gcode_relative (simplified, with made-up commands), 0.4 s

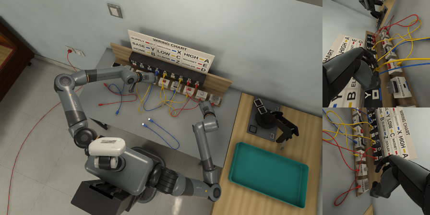R 569 -297 1005, 48 -26 -84, 65 74 14, 16, tips 18 23 107, 26 69 109, 6 44 75, -13 40 67. L 628 117 982, 54 5 -84, -30 94 -14, 1, tips 17 -32 107, 25 -55 108, 6 -45 64, -14 -42 56. Base. Camera 95 -193 2108, 31 14 -94, 41 -91 0

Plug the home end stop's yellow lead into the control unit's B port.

T2 G91 G1 X3.4 Y-94.6 Z6.6 A0.2 B-0.1 C-1.3 S0.0
T2 M100 (thumb) 0.1 0.0 0.8
T2 M100 (index) 0.0 0.1 0.8
T2 M100 (ring) -0.1 -1.0 0.1
